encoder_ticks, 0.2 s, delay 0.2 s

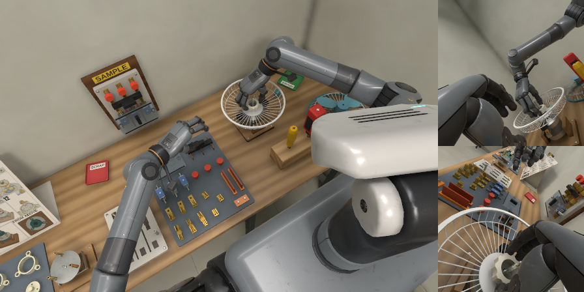R joints 34 54 -32 92 93 -72 -54, 576 -222 134, 0 1 -100, 16 99 0, 42, tips 17 16 123, 26 74 125, 6 73 124, -13 40 60. L joints 15 50 -28 121 100 -32 -47, 507 22 218, 23 -64 -73, -25 69 -68, 40, tips 17 -19 124, 26 -75 124, 6 -75 125, -13 -40 67. Torso joints 721. Base. Camera 58 140 928, 47 -18 -87, -50 -86 -9
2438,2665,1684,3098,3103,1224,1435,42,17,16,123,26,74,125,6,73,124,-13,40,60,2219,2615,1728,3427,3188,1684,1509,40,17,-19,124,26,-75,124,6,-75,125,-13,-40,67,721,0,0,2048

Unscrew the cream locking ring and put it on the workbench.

2440,2663,1684,3095,3103,1223,1435,27,18,31,121,25,67,123,6,67,122,-13,41,58,2219,2615,1729,3426,3190,1683,1508,40,17,-19,124,26,-75,124,6,-75,125,-13,-40,66,721,0,0,2048
